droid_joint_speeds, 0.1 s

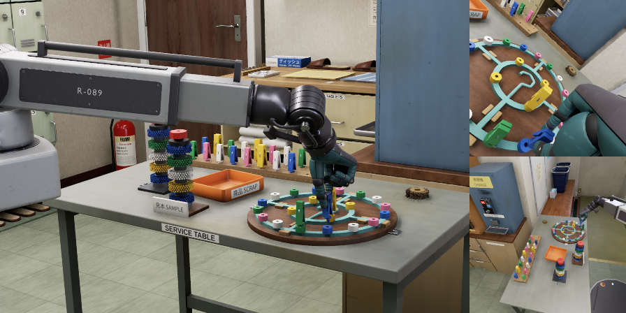R joints 44 83 108 34 -67 -70, 572 -356 91, -1 0 -100, 96 29 -1, 0, tips 15 35 123, 16 60 122, 7 33 70, -8 29 64, -17 31 56. Torso joints 666. Base. Camera -477 -1365 542, 61 75 -24, 77 -63 -3

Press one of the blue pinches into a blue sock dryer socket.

[0.00, 0.00, 0.000, 0.00, 0.00, 0.00, 1.00, 0.000, 0.000, 0.000, 0.000, 0.000, 0.000, 0.000, 0.000, 0.000, 0.000, 0.000, 0.000, 0.000, 0.000, 0.000, 0.000, 0.000, 0.000, 0.00]
